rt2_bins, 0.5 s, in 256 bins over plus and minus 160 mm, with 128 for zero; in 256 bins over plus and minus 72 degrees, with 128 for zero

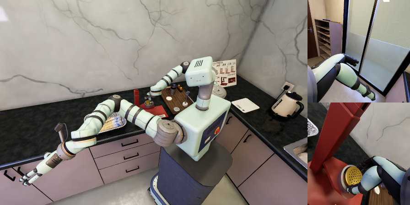R 480 -31 156, 0 0 -100, 93 -38 0, 52, tips 14 7 105, 17 72 105, 3 70 105. L 243 709 396, 67 47 -57, 58 -82 0, 81, tips 13 10 103, 18 -89 104, 3 -90 105. Base. Camera -205 583 918, 55 -53 -64, -67 -74 5

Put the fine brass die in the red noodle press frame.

0 128 128 128 128 128 128 57 128 116 128 128 138 128 127 136 128 128 128 128 128 128 128 0 128 128 128 128 128 128 128 128 128 128 128 128
